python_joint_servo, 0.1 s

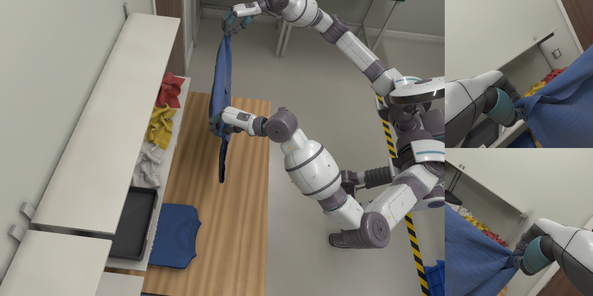R joints 140 48 -72 78 80 -55 13, 957 -283 1283, 47 16 -87, 82 29 49, 0, tips 23 49 151, 30 69 154, 6 68 153. L joints 140 50 -72 84 74 -61 23, 931 273 1264, 42 -12 -90, -87 23 -44, 3, tips 24 -49 152, 30 -73 155, 6 -72 154. Torso joints 289. Base. Camera 905 1023 2194, 1 -59 -81, -99 -11 7
right.servo_j([2.450, 0.843, -1.254, 1.361, 1.391, -0.963, 0.234])
right.gripper.move(0.000)
right.move_thumb(0.023, 0.049, 0.151)
right.move_index(0.030, 0.069, 0.154)
right.move_middle(0.006, 0.068, 0.153)
left.servo_j([2.444, 0.865, -1.251, 1.468, 1.294, -1.060, 0.399])
left.gripper.move(0.003)
left.move_thumb(0.024, -0.049, 0.152)
left.move_index(0.030, -0.073, 0.155)
left.move_middle(0.006, -0.072, 0.154)
torso.move(0.289)
base.move(0.000, 0.000, 0.000)

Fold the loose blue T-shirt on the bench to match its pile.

right.servo_j([2.465, 0.816, -1.243, 1.297, 1.397, -0.975, 0.199])
right.move_thumb(0.024, 0.067, 0.144)
right.move_index(0.029, 0.054, 0.148)
right.move_middle(0.006, 0.063, 0.151)
left.servo_j([2.453, 0.822, -1.228, 1.370, 1.321, -1.029, 0.317])
left.gripper.move(0.000)
left.move_thumb(0.024, -0.067, 0.144)
left.move_index(0.029, -0.058, 0.149)
left.move_middle(0.007, -0.065, 0.151)
torso.move(0.290)
